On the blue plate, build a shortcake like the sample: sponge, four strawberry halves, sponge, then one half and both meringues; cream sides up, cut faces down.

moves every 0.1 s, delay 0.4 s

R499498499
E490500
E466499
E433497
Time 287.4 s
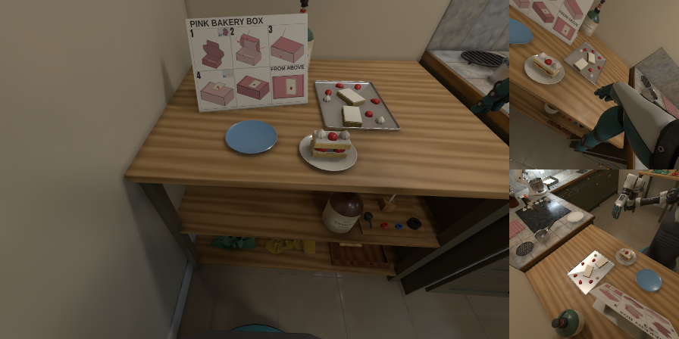C548 R601554325500600500503500600096t515488623i521606624m504606625r487607622l472604602e616571258 E502539

E401495
E380495
E375495
E387495
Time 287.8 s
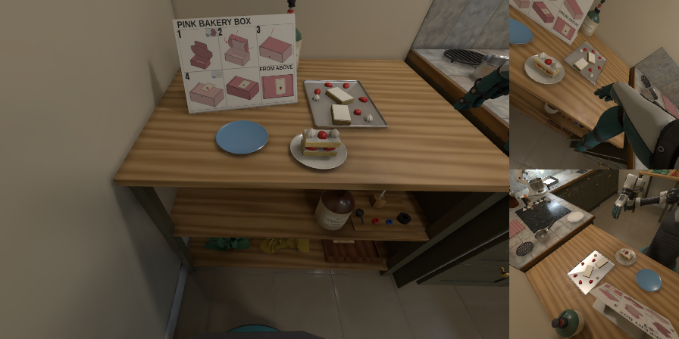C547 R594554333500600500496500600096t515488623i521606624m504606625r487607622l472604602e614571266 E497539

E415496
E450498
hold
hold
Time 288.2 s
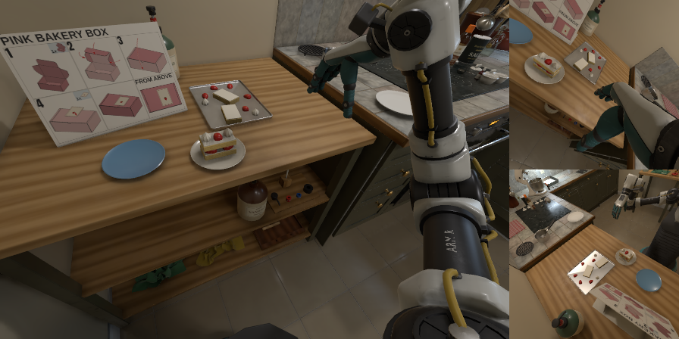C545 R534555366500600500449500586096t515488623i521606624m504606625r487607622l472604602e583572316 E469538

hold
hold
hold
hold
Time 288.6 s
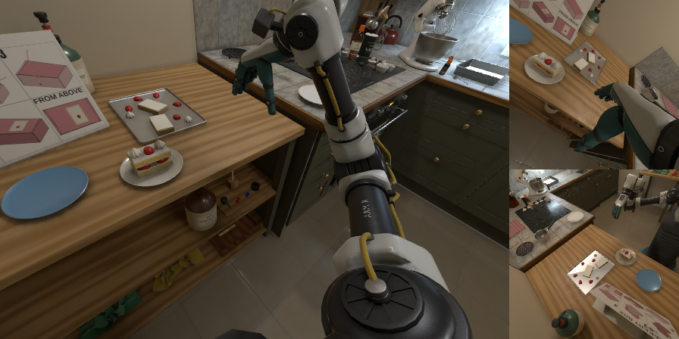C543 R502556370500600500431500572096t515488623i521606624m504606625r487607622l472604602e561573333 E456537

hold
Ri499500500m500490500r500497501
Ri497500500m500466493r500476499l501488505
Ri495500500m501445471r501442481l504457504
Ri495500500m502452457r502441455l507438480
Rm501474462r502464451l505451456
Rr502490469l503479458
Rm501498493l500499477
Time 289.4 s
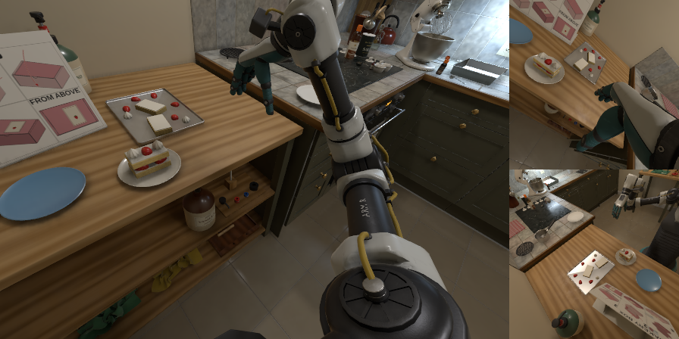C543 R502556370500600500430500572096t515488623i520606624m504592624r487599623l472601604e560573333 E455537

Rm501500495l501500495
Rr500501495l500501497
hold
hold
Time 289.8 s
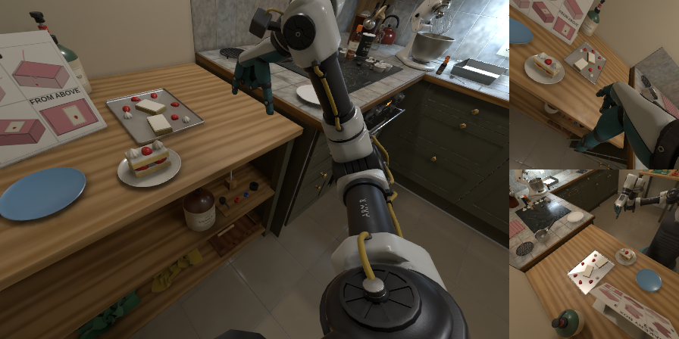C543 R502556370500600500430500572072t515488623i515605624m506544579r490540573l478537568e560573333 E455537

hold
hold
hold
hold
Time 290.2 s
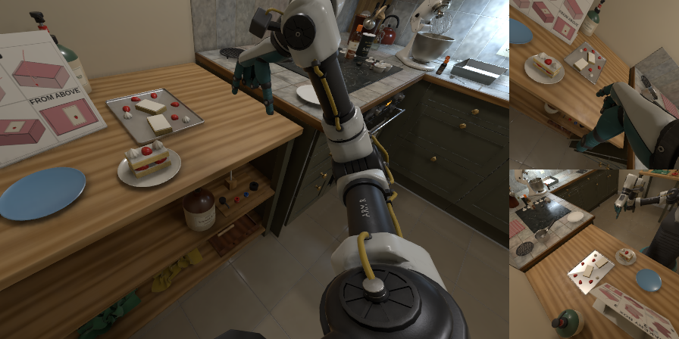C543 R502556370500600500430500572072t515488623i515605624m507544575r490540567l478539561e560573333 E455537

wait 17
R501502502500504500500t500508502i500486502
R502506506499509501500t500512502i500483502
R504511510498514502500t500512501
R506514513497517502500t500511500i500496500
R507516514497519502500t500502500i500497500l501500499
R507516515498519502500t500513500i501484499m500500497r500500498l501500498
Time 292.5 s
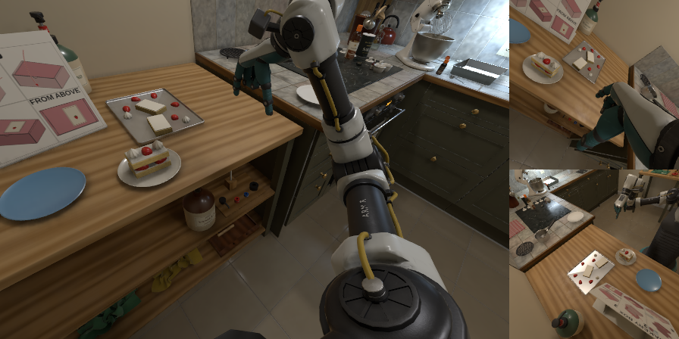C543 R502557371500600499433500574063t515492624i515597625m507544574r490541566l478539560e561573333 E455537

R507516515499520503500t500503500i500497500m499500500r500499500l500500499
R507516515499520503500t501515499i501489499m500500498r500500498l500500498
R507516515498520503500t500496499i500509500m500500502r500500501l500500501
R506516516498520503500m500500501
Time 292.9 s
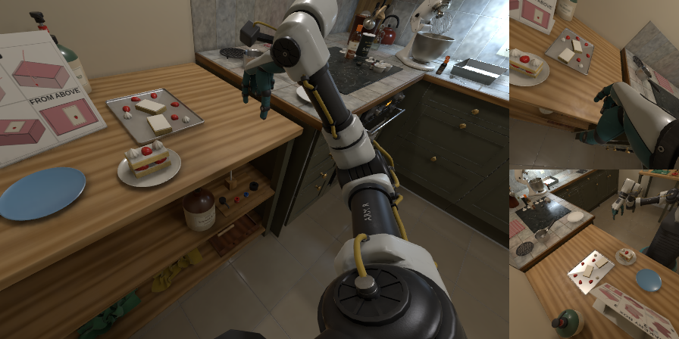C543 R504563377496600496452502588047t515503625i515587626m507544574r490541566l479539560e564575331 E455537

R506516516499520503500i499510500
R507515516500520503500
R507514515500520504500
R507514515500521504500
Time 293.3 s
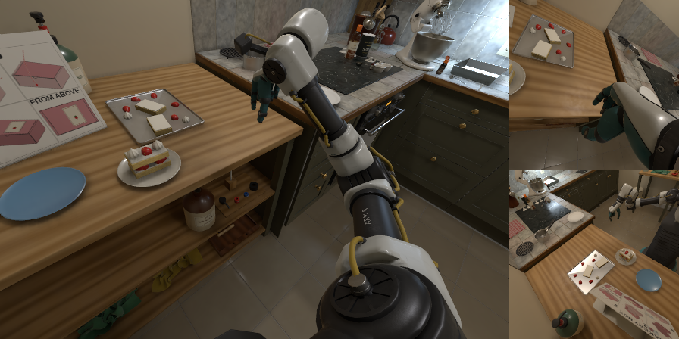C543 R507571383490599495478503598037t516511624i516582626m506543574r490540565l479539559e565578329 E455537

R506514515501521503500
R506515516501520503500
R506514516502520503500
R506513516502520503500
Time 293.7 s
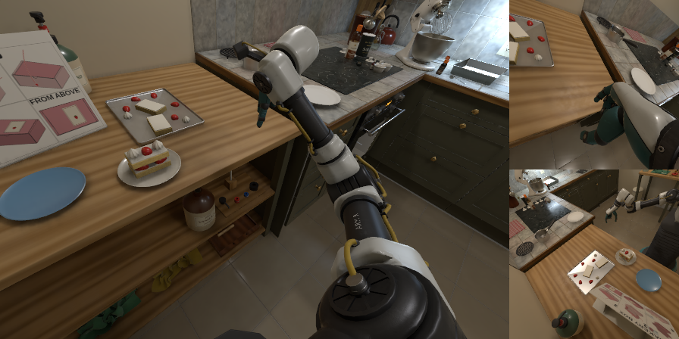C543 R510577390484599497506504600046t515505624i515588625m506543574r490540566l479539560e561584329 E455537

R506513515502520503500
R505513515502520503500
R505513516503521503500
R505512516503521502500
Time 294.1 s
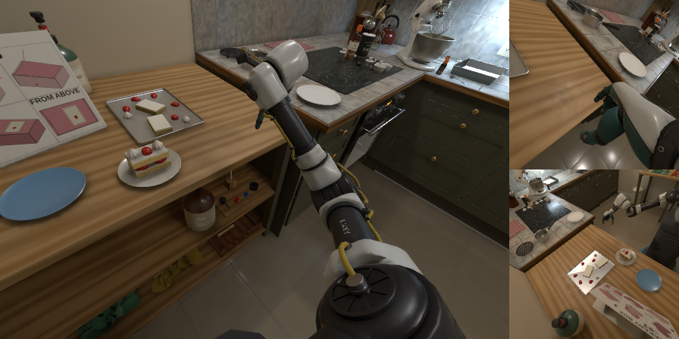C543 R512584397479598504534503594046t515505624i515589625m506543574r490540566l479539560e554591328 E455537

R505512516503520502500
R505512516503520502500
R505511515504520502500
R504510514504519501500
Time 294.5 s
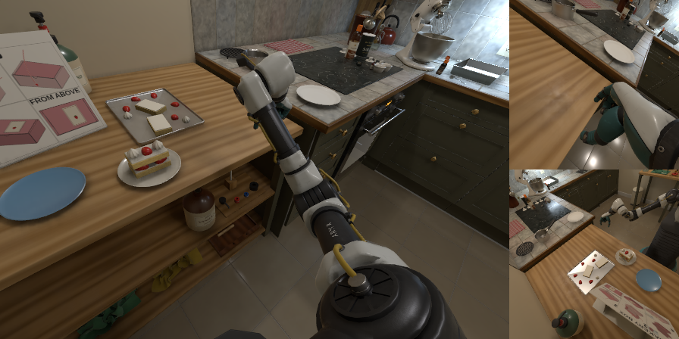C543 R514590405477596513559503581046t515505624i515589625m506543574r490540566l479539560e545596327 E455537

R503508512503515501500
R502506509502512500500
R502502505502507500500
hold
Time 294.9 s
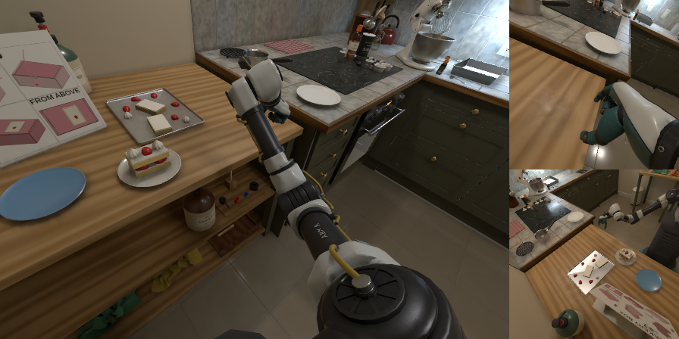C543 R517595412479595523579502562046t515505624i515589625m506543574r490540566l479539560e536598327 E455537

hold
hold
hold
hold
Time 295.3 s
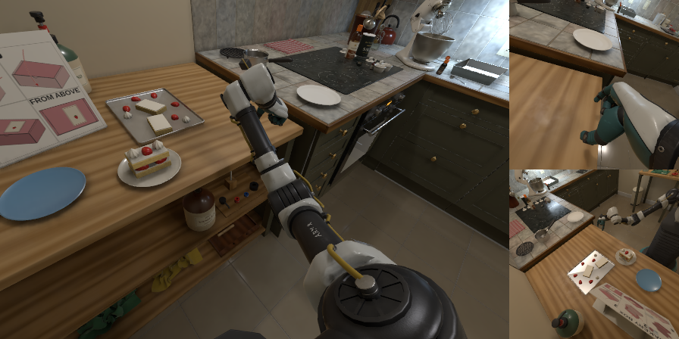C543 R518598416482594528586501550046t515505624i515589625m506543574r490540566l479539560e530598327 E455537

R500498498
R500496497
hold
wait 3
R500494498e500495500
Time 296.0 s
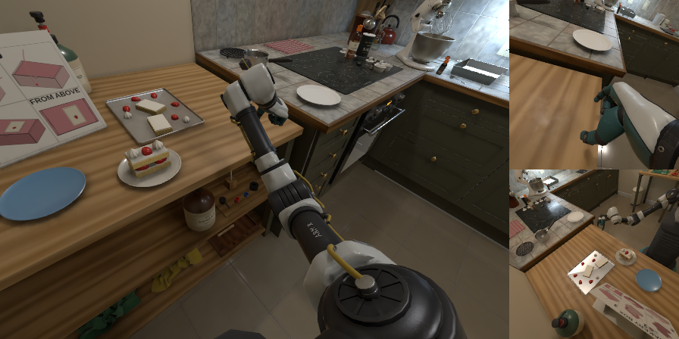C543 R518597416482594528586501550046t515505624i515589625m506543574r490540566l479539560e530598327 E455537

R500486498e500487499
R501477498e499478498
R501471498501500501500e498472498
R500469498e497470498
R499471498500500500500e496470498
R499475499e496472497
